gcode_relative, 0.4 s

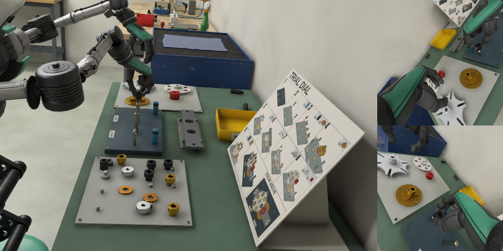R 546 170 79, 0 4 -100, 89 45 2, 10, tips 15 35 124, 24 60 125, 6 62 124, -10 43 56, -22 42 51. L 543 384 138, 0 0 -100, -89 45 0, 35, tips 15 -21 124, 23 -72 125, 6 -72 125, -10 -40 66, -21 -39 60. Base. Camera 576 -1062 505, 11 91 -40, 99 -8 9

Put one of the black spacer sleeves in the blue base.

T1 G91 G1 X0.1 Y0.0 Z-0.4 A0.0 B0.0 C0.0 S0.0
T2 G91 G1 X0.0 Y0.0 Z0.0 A0.0 B0.0 C0.0 S35.7
